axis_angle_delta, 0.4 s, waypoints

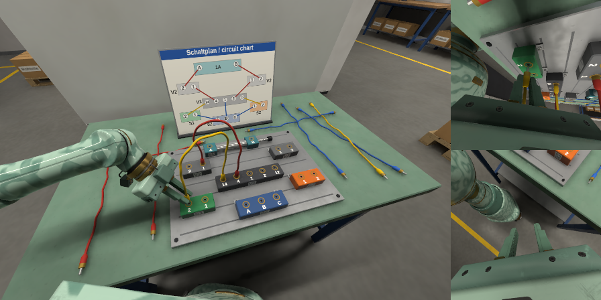R 214 -419 180, 15 41 -90, 94 -34 1, 34. L 336 139 86, -10 -64 -76, 99 -16 0, 13. Base. Head 6 47. Camera 143 8 498, 67 7 -74, 11 -99 0

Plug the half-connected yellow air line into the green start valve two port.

right position: 0.0 0.0 0.0
left position: 0.0 0.0 -1.0; gripper: 0.0
base: 0.0 0.0 0.0
